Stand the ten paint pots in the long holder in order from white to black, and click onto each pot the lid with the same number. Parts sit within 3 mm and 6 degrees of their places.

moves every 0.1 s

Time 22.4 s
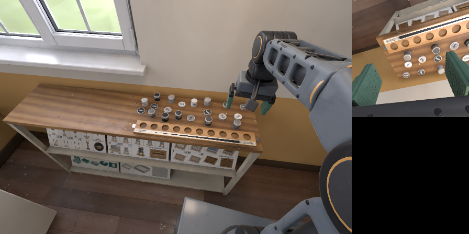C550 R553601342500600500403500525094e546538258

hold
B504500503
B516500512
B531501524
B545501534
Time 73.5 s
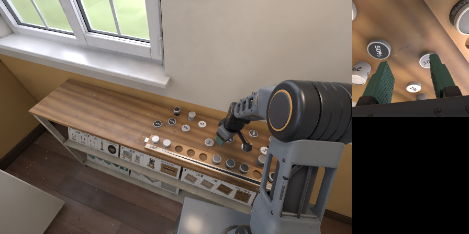C550 R549665355494599509419500441054e550551293

R459500538503514502500
R459500538503515502500
R459500538503515502500
R460500538503514502500
R459500539503514502500
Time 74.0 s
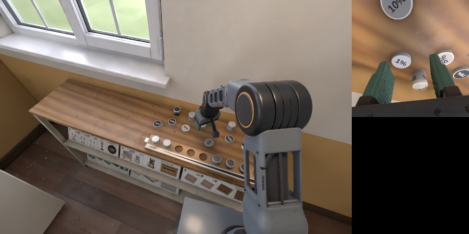C550 R528665374494599515407500464054e540559302

R460500539504514501500
R460500538504515501500
R460500538504515501500
R460501538503514501500
R461503537503514500500
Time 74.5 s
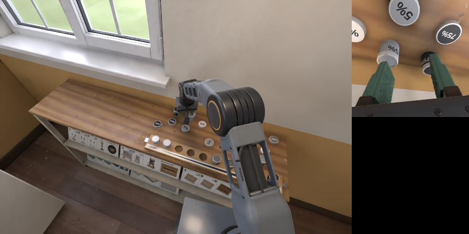C550 R507665394498598521401500489054e530571312

R468505530503512500500
R476506522503509500500
R488504512502505501500
R496502505
hold
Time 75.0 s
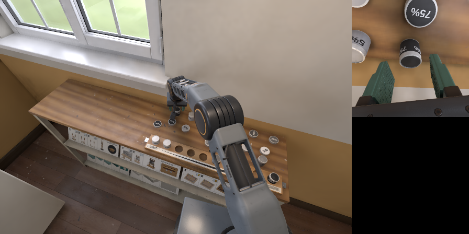C550 R499667401500597524400500500054e524582317

hold
R500509502
R501517504
R501520505
R500514504
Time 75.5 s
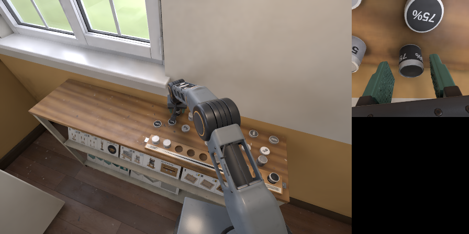C550 R499673403500597524400500500054e523586318

R500510503
R500508502
hold
R500501500
hold
hold
R500500500500500500470
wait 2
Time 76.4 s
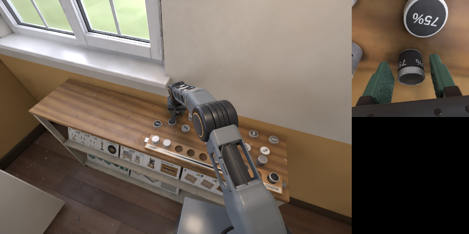C550 R499676404500597524400500500054e523589320

hold
hold
hold
hold
hold
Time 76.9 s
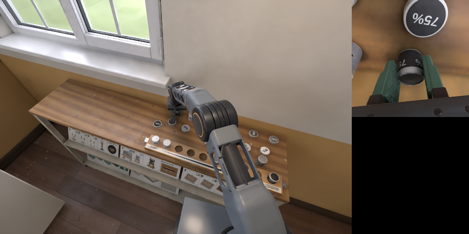C550 R499676404500597524400500500034e523589320

R501492499500498500500
R502480498500496500500
R508468492500492500500
R518464481500488500500
R528468471500486500500
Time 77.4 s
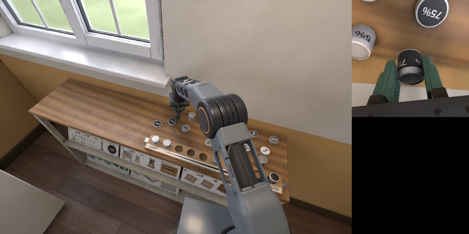C551 R503665400497597524401500489034e526578315

R534478465499485500500
R538488461499485499500
R540494459499485499500
R540498459499485500500
R539500459499484500500
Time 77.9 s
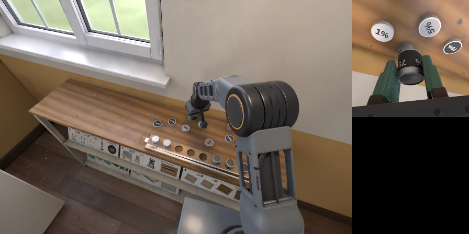C550 R522658380491597523407500463034e537559302

R540500459500484500500
R540500459500485500500
R540500459499485500500
R539500459499484499500
R540500459500484500500
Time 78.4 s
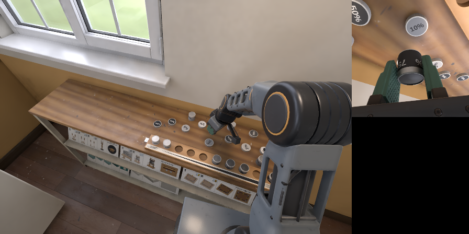C550 R542658359485597519421500438034e547549290

R540500459500485500500
R540500459499485500500
R539500460499485499500
R540500459499485499500
R540500459500485500500
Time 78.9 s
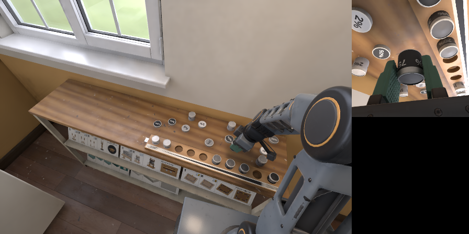C550 R563657338480597515441500419034e556544279

R540501459500484500500
R540502459499484499500
R535503463499486499500
R529505471499489500500
R519505481499493500500
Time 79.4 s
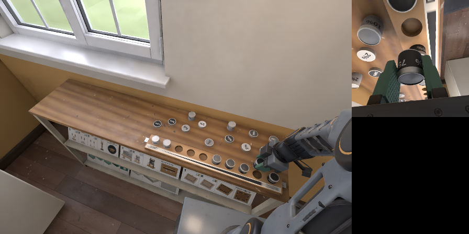C550 R581659319477597510463500407034e562543272

R509503492
R502501498
hold
hold
R500512500
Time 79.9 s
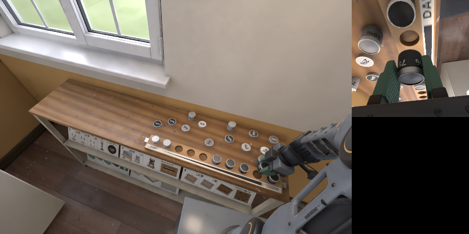C550 R583659317477597508465500406034e564543272

R500524500
R500526500
R500519500
R500513499
R500510500
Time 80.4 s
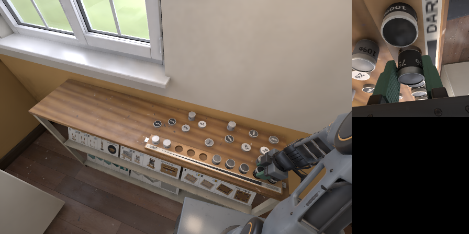C550 R583670316477597508465500406034e569548279

R500508500
R500508500
R500507500
R500507500
hold
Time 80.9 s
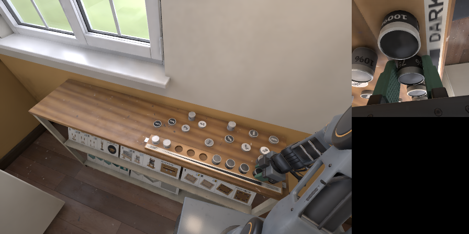C550 R583674316477597508465500406034e572550282

hold
hold
R500501500500499500520
hold
R500501500500500500500
hold
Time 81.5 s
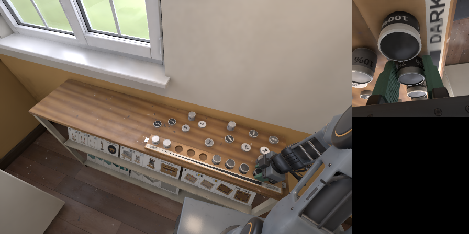C550 R583674316477597508466500406040e572550283

hold
hold
hold
hold
R500487501500501500500
R499476504500503500500
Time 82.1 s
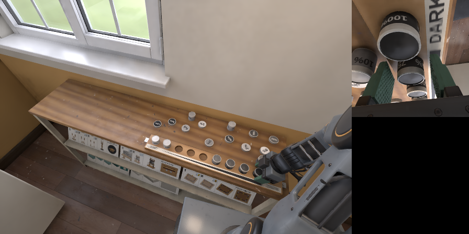C551 R583673316477597508465500406054e571549281

R496477514500509500500
R493487525500515500500
R492493533500519500500
R492495534500520500500
R492497534500520500500
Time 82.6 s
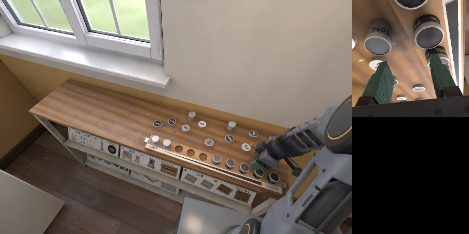C550 R580665329480597514442500418054e565547281

R492498534500519500500
R491499534501519500500
R492499534501519500500
R492499534500519500500
R492499534500520500500
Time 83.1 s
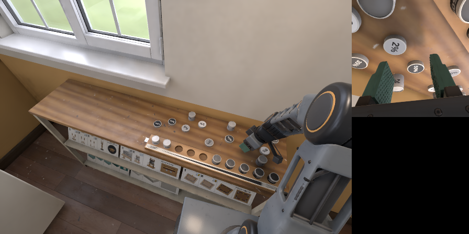C550 R576665347486597519418500443054e562550288

R492500533501520500500
R492500533501519500500
R492500533500519500500
R492500534500520500500
R492501533501520500500
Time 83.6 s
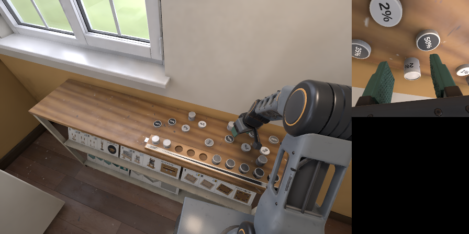C550 R571665364494597523403500475054e559555297

R492502532501519500500
R494503527500516500500
R496504519500512500500
R498503510
R499501504501502500500
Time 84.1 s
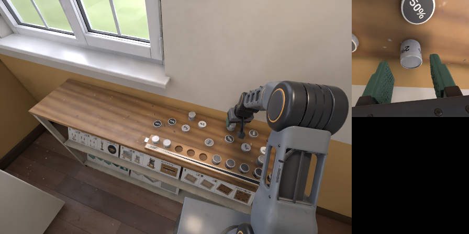C550 R569667376500597524400500500054e557560303

hold
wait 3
R500500499
hold
hold
hold
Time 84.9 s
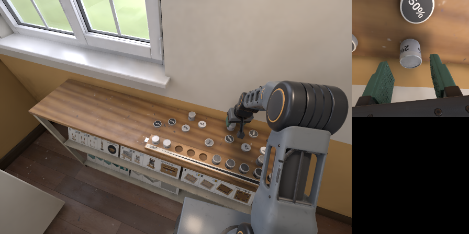C550 R568667376500597524400500500054e557560303

R501509502
R501518505
R501520506
R500515505
R500510502
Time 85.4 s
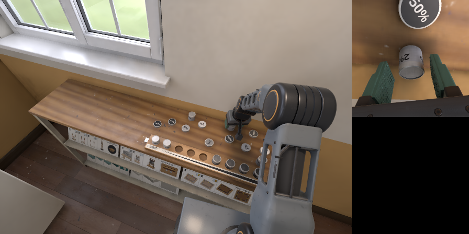C550 R569673378500597524400500500054e557565308

R500508501
R500504501
hold
hold
R500500500500500500470
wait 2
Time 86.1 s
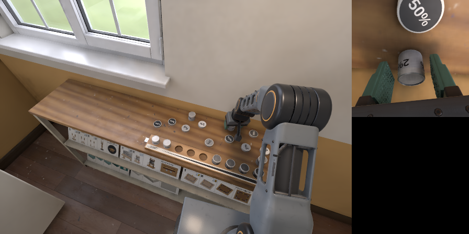C550 R569676379500597524400500500054e558566309

hold
hold
hold
hold
hold
R500498500
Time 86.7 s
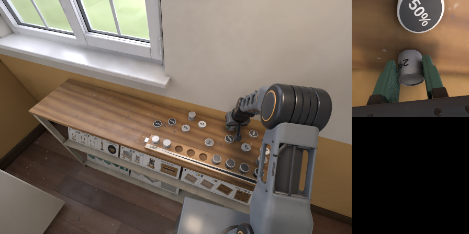C550 R569676379500597524400500500035e558566309

R499488500500497500500
R496476498500493500500
R487467493500488500500
R476466489500485500500
R466472484499483500500
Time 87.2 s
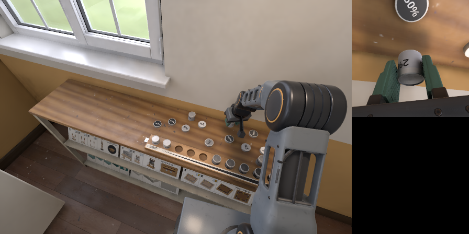C550 R563664376497597525401501485035e555559302

R460481481499482501500
R456489479500481501500
R455494479500481500500
R455497479500482500500
R455499478499482501500
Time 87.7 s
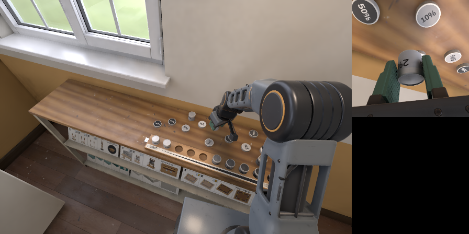C550 R541658366489597522411501453035e546551293

R455500478499482501500
R455500479500482500500
R455500479500482500500
R455500478500482501500
R456500478500482501500
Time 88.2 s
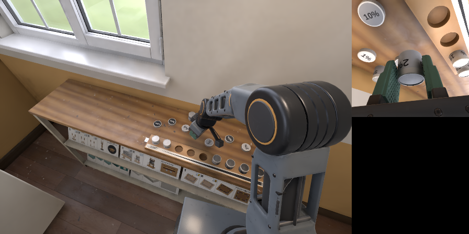C550 R518658354483597517431500427035e538548288

R457501479500482500500
R464503482500485500500
R474505487499489501500
R486504493
R495501498500498500500
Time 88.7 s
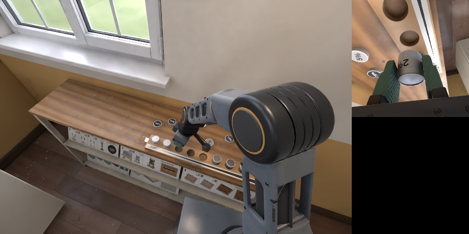C550 R502659346479597512450500414035e532548286

hold
hold
hold
hold
R501513501
R501525501
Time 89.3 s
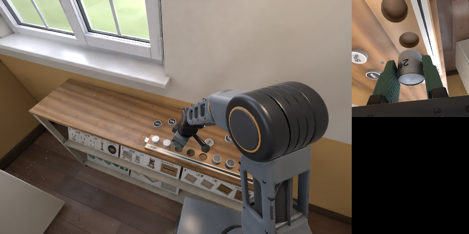C550 R502663346479597512450500413035e532549288

R501527501
R500519500
R500513500
R500510500
R500508500
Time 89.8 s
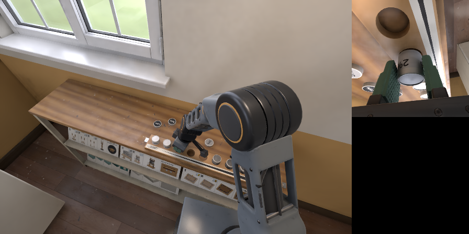C550 R502671346479597512450500413035e529554294

R500508499
R500508500
R500507500
hold
R500501500
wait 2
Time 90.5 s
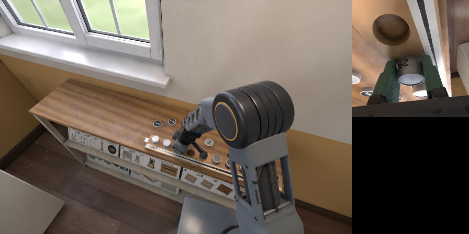C550 R502674346479597512450500413035e529555296

R500501500500500500519
hold
hold
hold
hold
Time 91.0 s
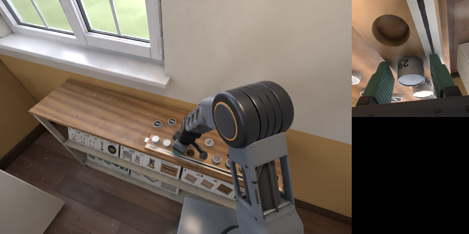C550 R502675346479597512450500413054e529556296

hold
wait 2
R502487500500501500500
R507475499499503500500
R523476496499510499500
R540486494498516497500
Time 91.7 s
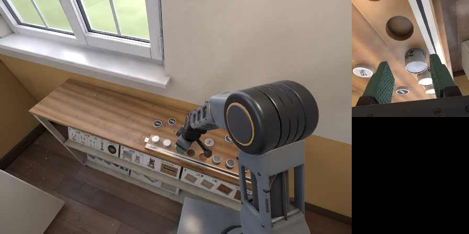C550 R508667345481597513442500419054e532551291

R549494493497519497500
R551497492497519497500
R551499492497519497500
R551500492497520497500
R551500492497520497500
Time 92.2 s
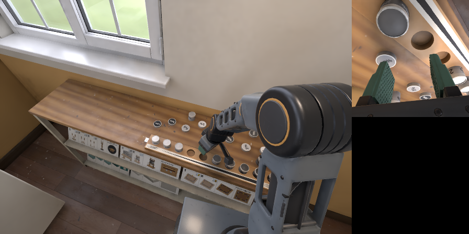C550 R534665341490599513417499444054e542547287

R551501492497520497500
R551501492496519498500
R551501491496519498500
R551501491496520498500
R551501491496520498500
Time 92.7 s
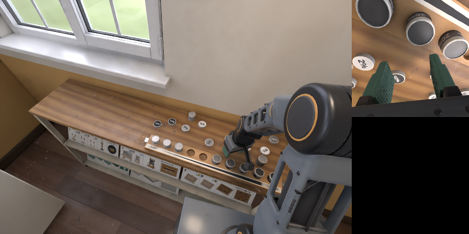C550 R560666337497600508403499475054e552546285

R552501492496520498500
R551501492496519499500
R551502492496519499500
R549503491496519499500
R541505493496516500500
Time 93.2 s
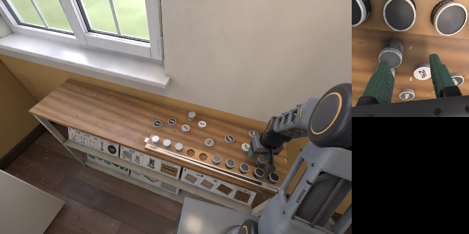C550 R586666333500600502400500509054e563549286

R530505495497512500500
R516504497498507500500
R506502499
hold
hold
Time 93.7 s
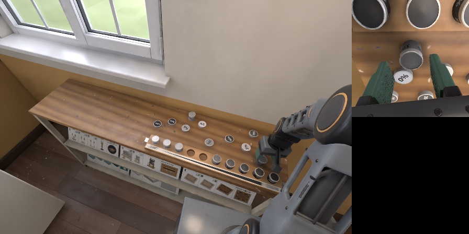C550 R592668332499600500402499518054e567551287

R499509500
R499517500
R499519500
R500515500
R500511500
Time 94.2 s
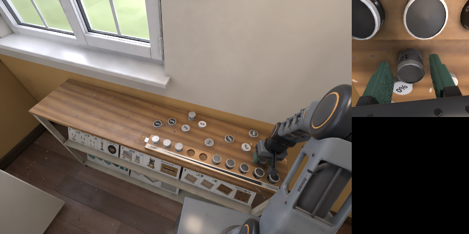C550 R592675332499600500402500518054e569554291

R500508500
hold
hold
hold
R500500500500500500470
hold
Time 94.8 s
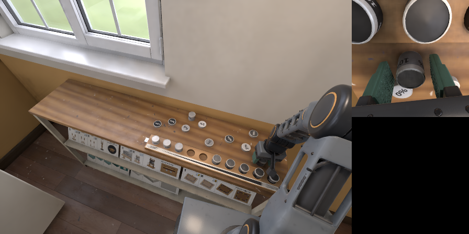C550 R592677332500600500402500518053e570555292

hold
hold
hold
hold
hold
hold
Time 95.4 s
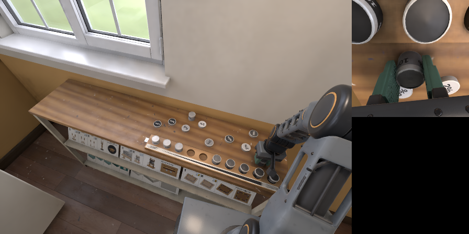C550 R592677332500600500402500518035e570555292

R499492500500498500500
R497479500500495500500
R487469501500490500500
R472466503500485500500
R458471504500481500500
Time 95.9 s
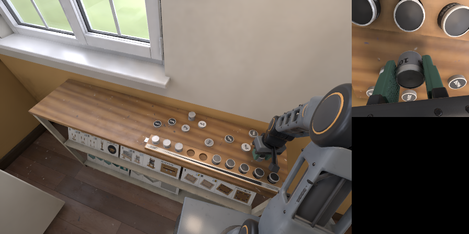C550 R584664332500600500400500500035e564549286

R449480504500480500500
R446490504500480500500
R444496504500480500500
R443498505500480501500
R443499505500480501500
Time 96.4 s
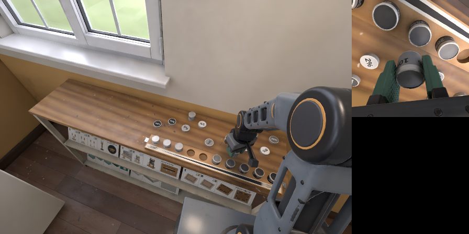C550 R555660335501600500406501465035e550544281

R442500505500480501500
R442502504500480501500
R449503504500482501500
R459505504500485501500
R473505502500490501500
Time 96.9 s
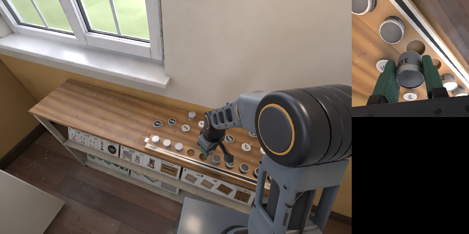C550 R530661336500600500422500438035e540545283

R488503501
R497501501500499500500
hold
hold
R501511500
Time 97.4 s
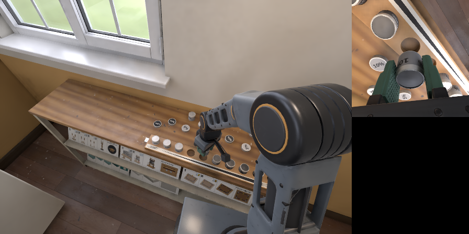C550 R528662337500600500423500436035e539546284

R501521499
R500524500
R500518500
R500513500
R500509500
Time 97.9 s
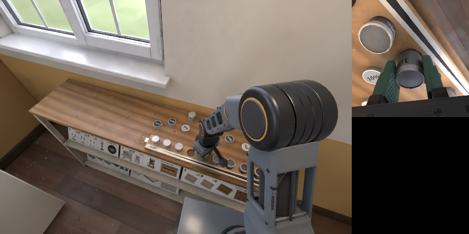C550 R528672337500600500423500436035e538550291

R500508500
R500508500
R500508500
R500507500
hold
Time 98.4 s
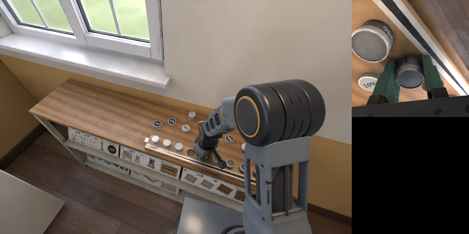C550 R528675337500600500423500436035e537552294

hold
hold
hold
R500501500500500500519
hold
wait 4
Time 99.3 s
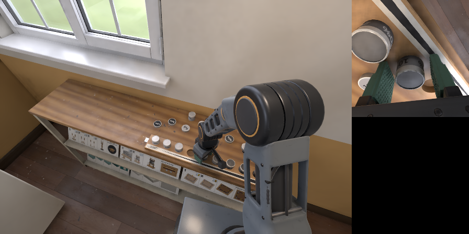C550 R528676337500600500423500436054e537553295

hold
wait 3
R500488500
R500477503500501500500
R498475519501504501500
R495482537502507502500
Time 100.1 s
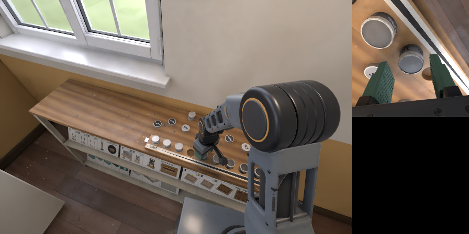C550 R528669340500600501422500438054e538550291

R493490547502508502500
R493495548503508501500
R493498549503508501500
R493499550503509502500
R493499550503509502500
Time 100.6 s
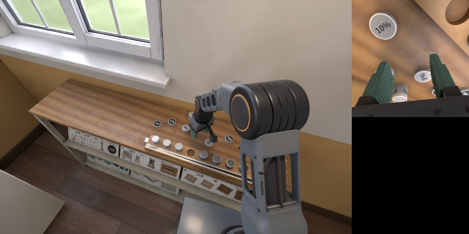C550 R524666365497600505413500450054e537558301

R493499550503508502500
R493500549503508501500
R493502547503508501500
R494504539503507501500
R496505530503506501500
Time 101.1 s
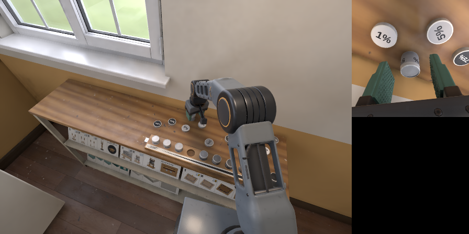C550 R521666389496599510407500463054e535572313

R498503516
hold
R500500500
R500500500
R500502501
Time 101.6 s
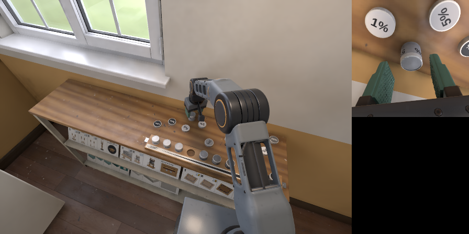C550 R520667393496599512406500466054e535575315

R500509502
R499517502
R499519502
R499515502
R500510502
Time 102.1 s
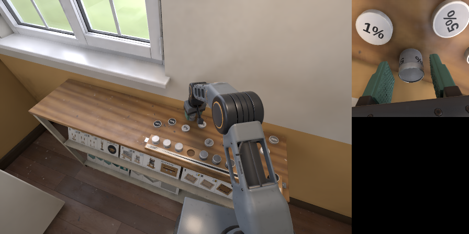C550 R520674394496599512406500466054e534579318

R500508501
R500504500
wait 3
R500500500500500500470
hold
hold
